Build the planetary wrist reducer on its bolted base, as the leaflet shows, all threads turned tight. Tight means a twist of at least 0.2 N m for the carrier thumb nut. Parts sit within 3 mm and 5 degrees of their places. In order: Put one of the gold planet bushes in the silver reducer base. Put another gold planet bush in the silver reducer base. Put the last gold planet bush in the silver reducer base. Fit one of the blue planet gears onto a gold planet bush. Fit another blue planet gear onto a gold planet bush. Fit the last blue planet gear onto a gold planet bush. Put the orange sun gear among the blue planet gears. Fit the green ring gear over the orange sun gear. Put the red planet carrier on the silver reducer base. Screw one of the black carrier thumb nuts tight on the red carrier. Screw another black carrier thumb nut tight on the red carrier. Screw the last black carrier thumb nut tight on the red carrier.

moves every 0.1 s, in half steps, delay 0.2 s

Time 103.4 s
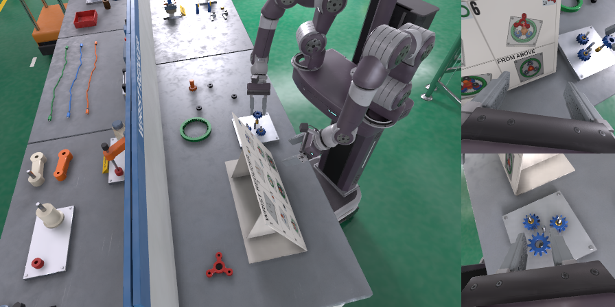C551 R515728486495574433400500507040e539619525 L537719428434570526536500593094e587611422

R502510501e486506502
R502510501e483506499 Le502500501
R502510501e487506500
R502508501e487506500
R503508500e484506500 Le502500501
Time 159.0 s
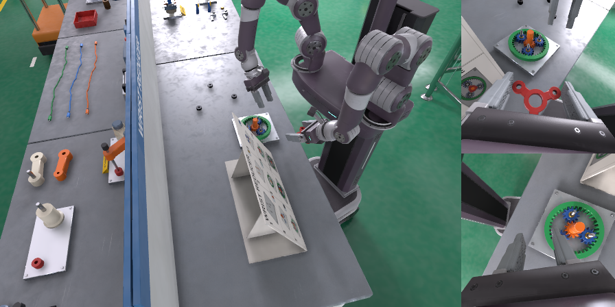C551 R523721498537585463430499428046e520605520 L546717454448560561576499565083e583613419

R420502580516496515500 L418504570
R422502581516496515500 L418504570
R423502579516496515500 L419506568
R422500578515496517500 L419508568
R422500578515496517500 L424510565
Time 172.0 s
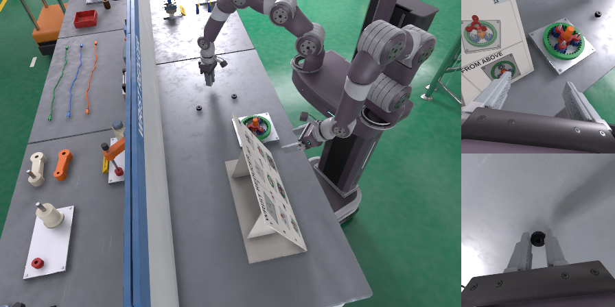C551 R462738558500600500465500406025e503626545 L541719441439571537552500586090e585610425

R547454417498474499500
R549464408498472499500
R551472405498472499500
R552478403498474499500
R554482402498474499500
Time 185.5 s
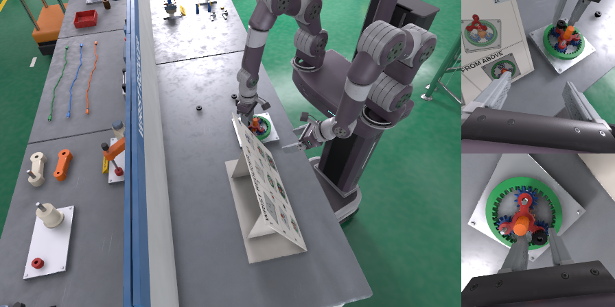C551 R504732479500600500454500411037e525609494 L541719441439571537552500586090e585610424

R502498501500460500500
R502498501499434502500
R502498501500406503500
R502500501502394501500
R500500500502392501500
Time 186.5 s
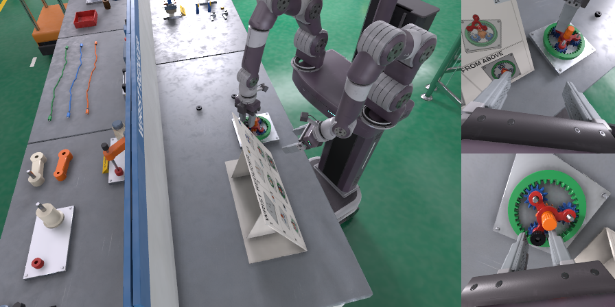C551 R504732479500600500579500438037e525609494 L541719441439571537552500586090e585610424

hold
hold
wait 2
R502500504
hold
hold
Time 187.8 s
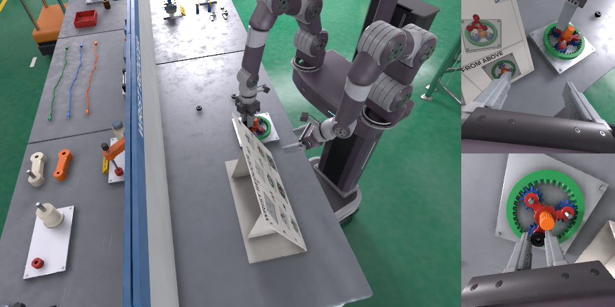C551 R504732480500600500559500420025e525610494 L541719441439570537552500586090e585610424

R499498504498600499500
R499498504499576502500
R498498506499552502500
R499498507500538500500
R499498507500536500500
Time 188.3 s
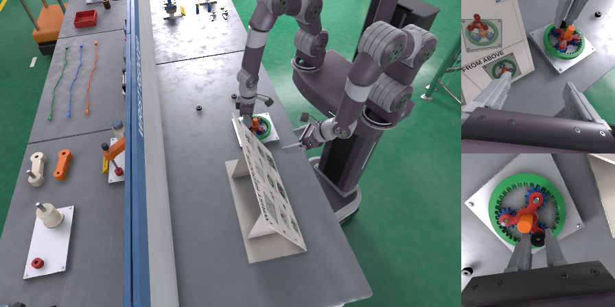C551 R504732479500600500475500403025e525610494 L541719441439570537552500586090e585610424

R499498507500536500500
R499498507500530500512
R499498507500506500500
R501498508502480501500
R500500503502466501500
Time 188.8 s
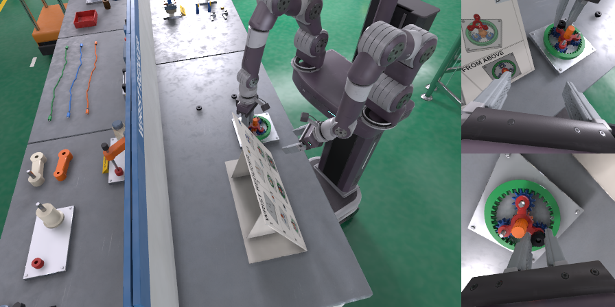C551 R504732479500600499446500416027e525610494 L541719441439570537552500586090e585610424

R500500500502462501500
R500498500500464500500
R502498501500458500500
R502498501500434500500
R502498501500408503500
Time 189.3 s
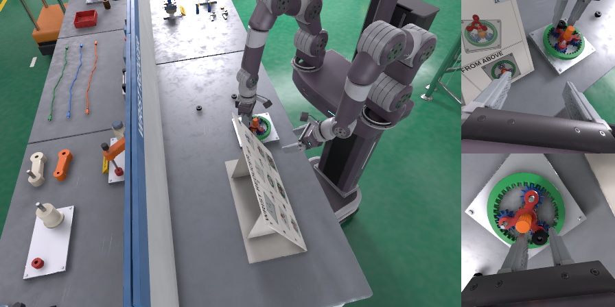C551 R504732480500600500470500405037e525610494 L541719441439571537552500586090e585610424

R502498501500394503500
R503498500502390501500
R503498500502392501500
R502498501502406501483
R502498501500480500500
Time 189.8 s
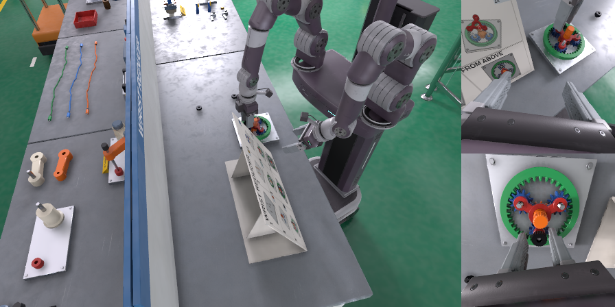C551 R504732480500600500550500413037e525610494 L541719441439571537552500586090e585610424

R502498501498562499500
R502498501498602499492
R502498501498610499492
R500498503498612499500
R500498503498612499500
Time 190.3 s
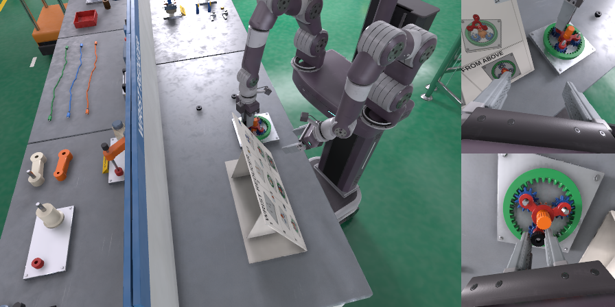C551 R504732479500600500547500412025e525610494 L541719441439570537552500586090e585610424

R499498504498610499500
R499498504497600500512
R499498507499552502500
R501498506499496502500
R502498501500468500500
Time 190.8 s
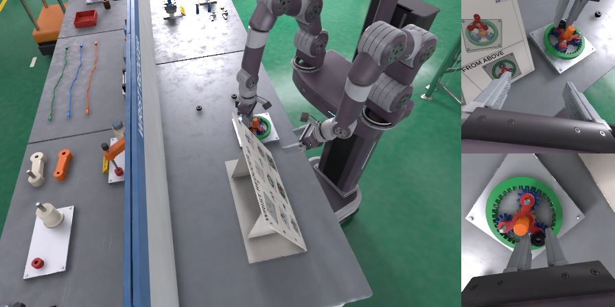C551 R504732479500600500452500412037e525610494 L541719441439570537552500586090e585610424

R501498498502464501500
R501498498502464501500
R502498501500458500500
R500498503500434500500
R502500501502408501500
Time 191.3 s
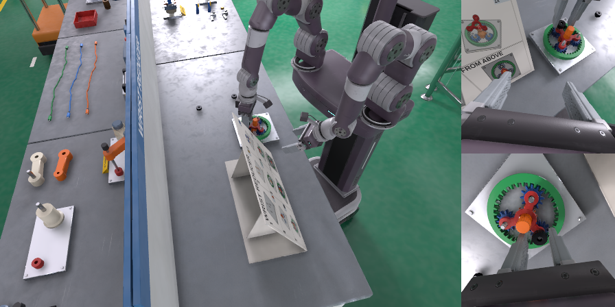C551 R504732479500600500470500405037e525610494 L541719441439571537552500586090e585610424

R502500501502392501500
R502498501500390500500
R502498501500392500500
R502498501502406501483
R502498501502480501500
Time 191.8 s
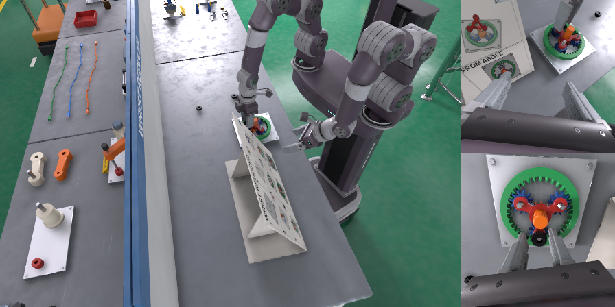C551 R504732480500600500550500413037e525610495 L541719441439571537552500586090e585610424

R500498500499562502500
R500498500497602500500
R500498500498608499500
R499498502498610499490
R497498503498610499500
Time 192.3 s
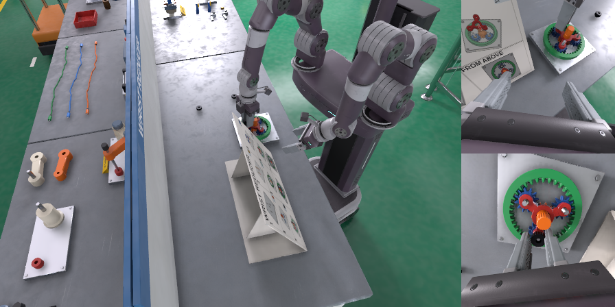C551 R504732479500600500547500412026e525610494 L541719441439570537552500586090e585610424

R499498504497612500500
R498498506497602500512
R499498507499550502500
R501498506499496502500
R502498501500470500500
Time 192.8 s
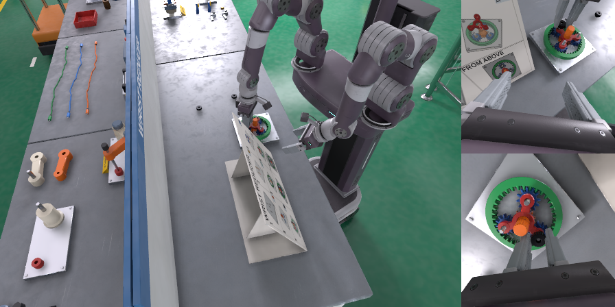C551 R504732479500600500452500412037e525610494 L541719441439570537552500586090e585610424

R501498498500464500500
R501498498502462501500
R502498501502458501500
R502498501500434500500
R502498501500408500500
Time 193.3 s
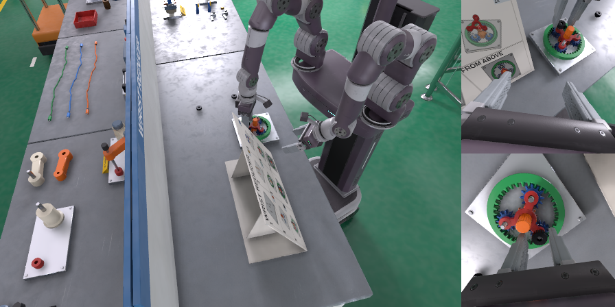C551 R504732480500600500470500405037e525610494 L541719441439571537552500586090e585610424

R502500501502394501500
R502500501502390501500
R502498501502390501500
R502498501500406500483
R502498501500480500500
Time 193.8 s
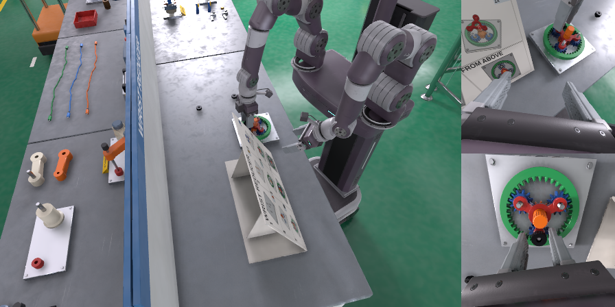C551 R504732480500600500549500413037e525610494 L541719441439571537552500586090e585610424

R502498501500562500500
R502498501498602499500
R502498501498610499491
R500498503498610499500
R500498503497608500500
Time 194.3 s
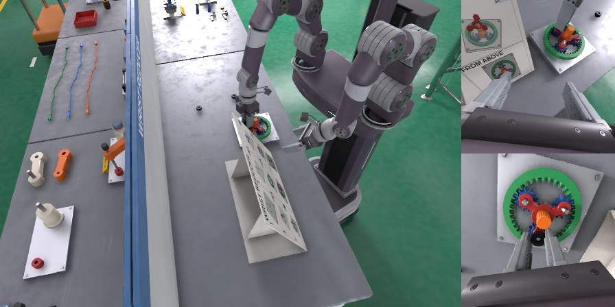C551 R504732479500600500547500412026e525610495 L541719441439570537552500586090e585610424

R499498504499610502500
R501498506500596500512
R501498506500520500500
R501498506499444502500
R500498503499428502500
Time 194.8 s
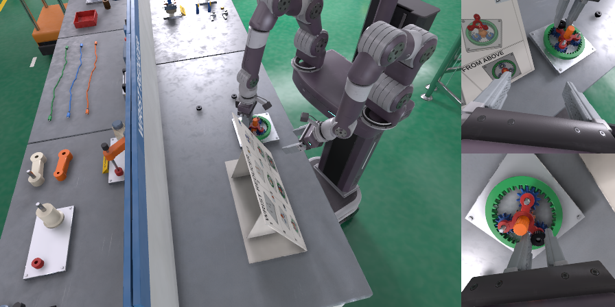C551 R504732479500600500453500412034e525610494 L541719441439570537552500586090e585610424

R502498501500448500500
R503498500500462500500
R501498498502464501500
R502500501502464501500
R502500501500458500500
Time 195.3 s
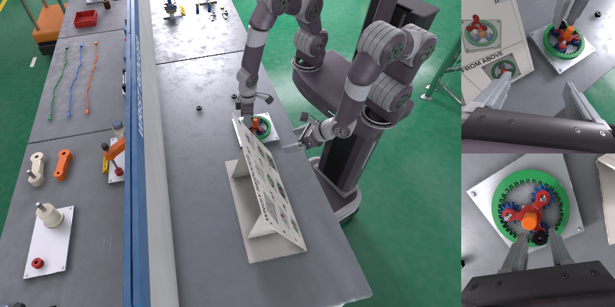C551 R504732480500600499496499400037e525610495 L541719441439571537552500586090e585610424

R502498501500434500500
R502498501502410501500
R502498501502402501500
R502498501500410500500
R502498501500446500500
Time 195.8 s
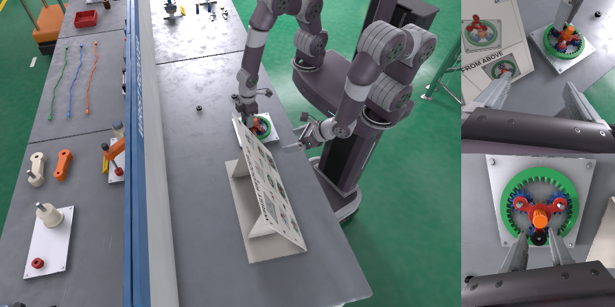C551 R504732480500600500549500413037e525610495 L541719441439571537552500586090e585610424

hold
hold
R502498501500542500483
R502498501500586500500
R502500501497604500500
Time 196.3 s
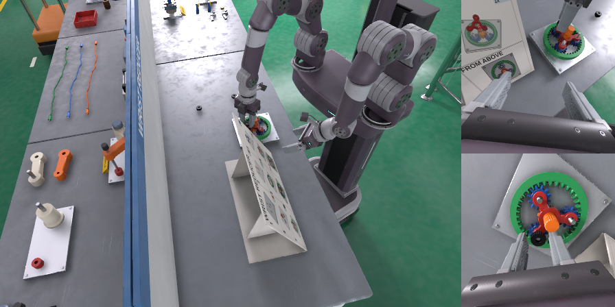C551 R504732480500600500581500441037e525610495 L541719441439571537552500586090e585610424

R502500501497604500500
R500498503498604499500
R499498504498600499490
R499498504498576499500
R499498504498550499500
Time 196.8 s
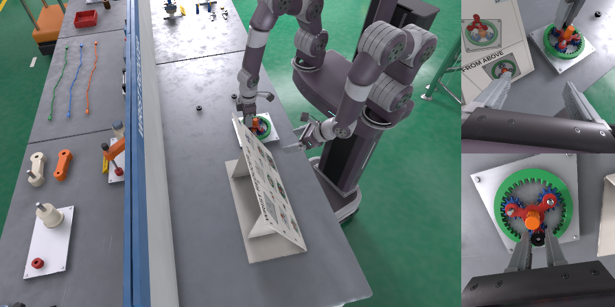C551 R504732479500600500505500400026e526610494 L541719441439570537552500586090e585610424

R499498507500538500500
R499498507499536502500
R499498507499534502500
R499500507500528500512
R499500507500504500500
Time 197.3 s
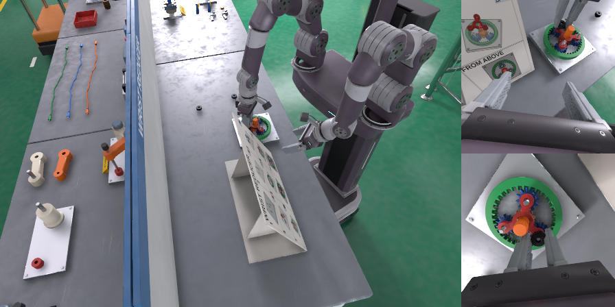C551 R504732479500600500455500410025e525610494 L541719441439570537552500586090e585610424

R501500508500480503500
R500498503500466503500
R503498500500462500500
R501498498500464500500
R502498501500460500500
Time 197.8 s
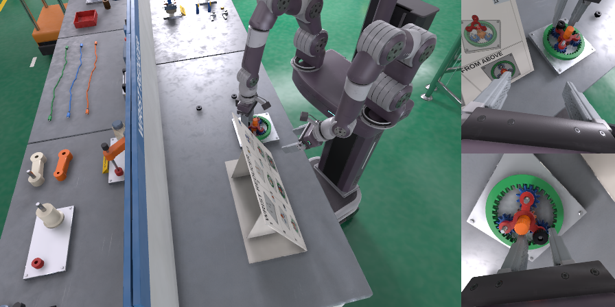C551 R504732480500600500457500409037e525610495 L541719441439571537552500586090e585610424

R502498501502434501500
R502498501502406501500
R502498501502392501500
R502498501502392501500
R502498501502392501500
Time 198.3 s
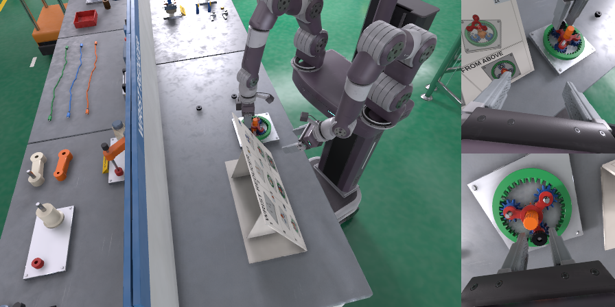C551 R504732480500600500512500401037e526610495 L541719441439571537552500586090e585610424

R502498501500406500483
R502498501500480500500
R502500501500562500500
R502500501498602499492
R502500501498610499500
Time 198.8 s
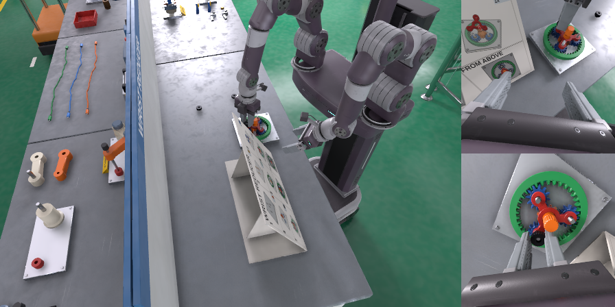C551 R504732480500600500576500435025e526610495 L541719441439571537552500586090e585610424

R500498503498610499500
R500498503498606499500
R499498504500580500500
R499498504499552502500
R501498506499540502500
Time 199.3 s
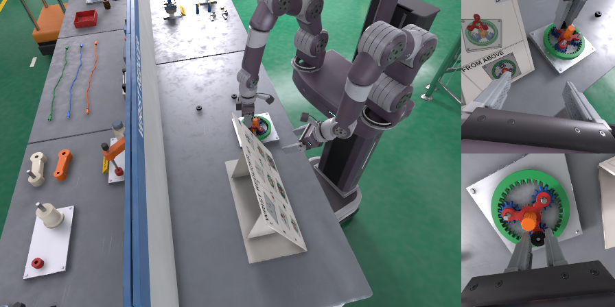C551 R504732479500600500489500401025e526610494 L541719441439570537552500586090e585610424

R499498507500538500500
R499498507500536500500
R499498507500530500512
R499498507500506500500
R501498508500480500500
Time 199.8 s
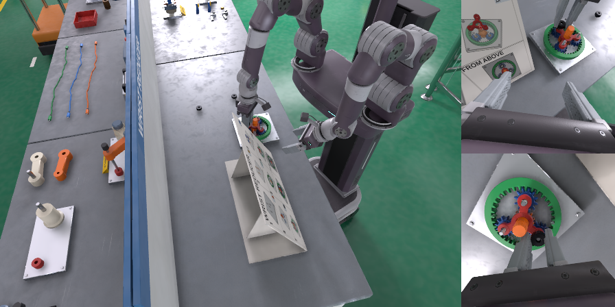C551 R504732479500600500450500413025e526610494 L541719441439570537552500586090e585610424

R502500504499466502500
R500500500502462501500
R501498498502464501500
R503498500500460500500
R502498501500434500500
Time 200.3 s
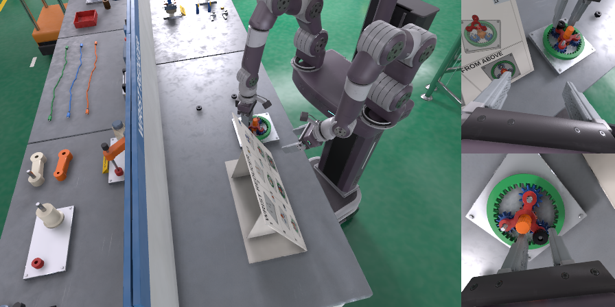C551 R504732480500600500464500407037e525610495 L541719441439571537552500586090e585610424

R500498503502406501500
R502498501502394501500
R503498500502392501500
R502498501502390501500
R502498501500406500483
